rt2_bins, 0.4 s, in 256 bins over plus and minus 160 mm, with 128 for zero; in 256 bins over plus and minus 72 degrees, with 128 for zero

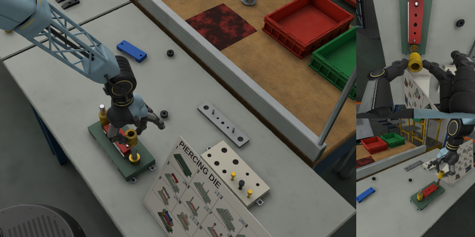R 576 -99 1046, 4 1 -100, 98 20 5, 30, tips 0 -29 175, 30 95 176, 0 24 178, -30 95 176. Base. Camera 389 -820 2118, 26 54 -80, 90 -43 0

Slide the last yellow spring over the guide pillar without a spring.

0 128 128 122 128 128 128 230 128 128 128 128 128 128 128 128 128 128 128 128 128 128 128
